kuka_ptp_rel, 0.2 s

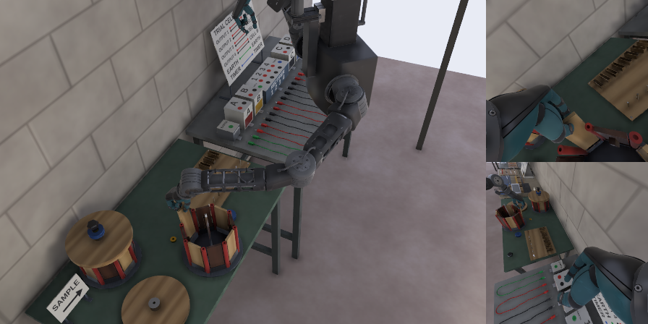R joints 74 100 -26 130 129 -102 48, 252 -320 496, -38 28 -88, 92 6 -38, 13, tips 15 27 125, 15 66 126, 6 43 74, -10 40 66. L joints 72 40 -67 56 90 -65 -39, 697 312 183, -4 10 -99, -67 74 10, 4, tips 17 -40 122, 22 -60 125, 4 -59 122, -10 -41 66. Torso joints 385. Base. Camera 670 1364 1434, -14 -69 -71, -97 25 -6

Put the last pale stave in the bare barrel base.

R: PTP_REL {A1 -0.01, A2 -0.05, A3 0.02, A4 -0.05, A5 -0.04, A6 -0.04, A7 -0.01}
L: PTP_REL {A1 -0.41, A2 -0.25, A3 0.06, A4 -0.41, A5 -0.07, A6 0.40, A7 -0.33}
L: GRIP(0.0)
